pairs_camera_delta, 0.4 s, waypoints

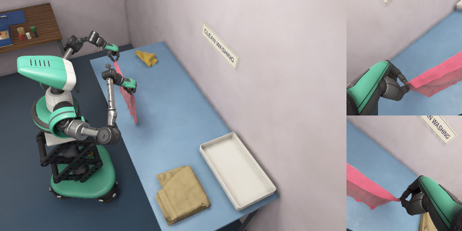R -258 -140 1598, -2 63 77, 91 -32 28, 0, tips 10 45 121, 17 50 124, 6 45 63, -10 43 56, -22 42 51. L -394 -376 1785, -2 64 77, -90 32 -30, 0, tips 16 -39 123, 17 -53 124, 7 -45 62, -10 -43 56, -22 -42 51. Base. Camera 2320, 2 -63 -77

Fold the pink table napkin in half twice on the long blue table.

R: position x=+2 y=+3 z=+6 rotation rx=-0.4 ry=-0.8 rz=+0.7 thumb thumb_x=+9 thumb_y=+26 thumb_z=-13 index index_x=+5 index_y=-27 index_z=-17 middle middle_x=+0 middle_y=+0 middle_z=+0 ring ring_x=+0 ring_y=+0 ring_z=+0 little little_x=+0 little_y=+0 little_z=+0 | L: position x=+3 y=+4 z=+6 thumb thumb_x=+4 thumb_y=-31 thumb_z=-16 index index_x=+6 index_y=+27 index_z=-15 middle middle_x=+0 middle_y=+0 middle_z=+0 ring ring_x=+0 ring_y=+0 ring_z=+0 little little_x=+0 little_y=+0 little_z=+0 | base forward=+0 left=+0 turn_left=+0.0
